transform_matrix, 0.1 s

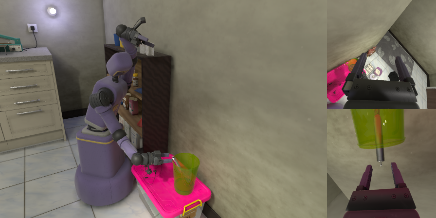R 536 -204 514, 84 52 -14, -52 85 0, 45. L 393 -116 1117, 93 -26 -27, -13 -90 43, 68. Camera 730 -1168 1219, -21 90 -39, 97 24 3
right matrix: -0.114 -0.524 0.844 0.536 -0.072 0.851 0.519 -0.204 -0.991 -0.002 -0.135 0.514; gripper: 0.045
left matrix: 0.350 -0.130 0.928 0.393 0.361 -0.895 -0.262 -0.116 0.864 0.427 -0.267 1.117; gripper: 0.068

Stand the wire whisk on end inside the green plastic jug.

right matrix: -0.113 -0.527 0.842 0.508 -0.070 0.850 0.522 -0.222 -0.991 0.000 -0.133 0.532
left matrix: 0.351 -0.129 0.928 0.393 0.362 -0.895 -0.261 -0.116 0.864 0.427 -0.267 1.117
